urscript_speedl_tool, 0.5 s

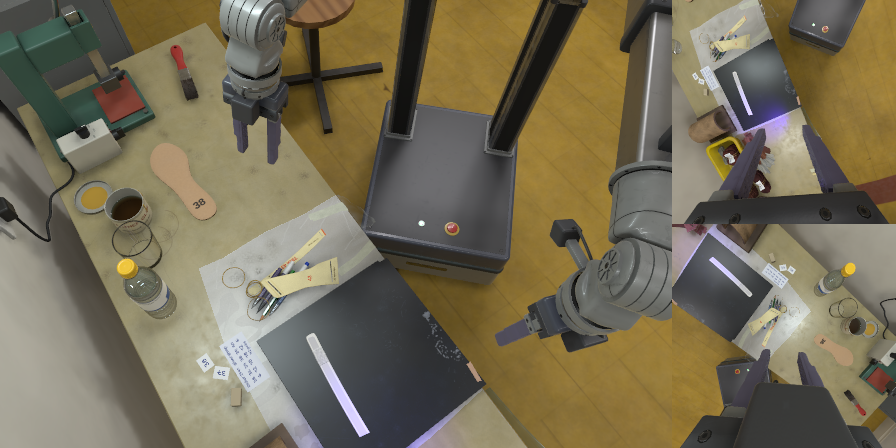R -125 695 471, -10 99 -11, -92 -5 39, 40. L 243 696 185, -13 99 6, 96 11 27, 53. Camera 1077, -1 90 44, 100 1 0

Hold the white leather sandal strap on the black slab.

speedl(in_tool([0.151, -0.118, 0.006, -0.06, 0.20, 0.24]), a=5) # right
rq_move(170) # right
speedl(in_tool([0.058, -0.162, 0.017, 0.12, 0.15, -0.63]), a=5) # left
rq_move(112) # left
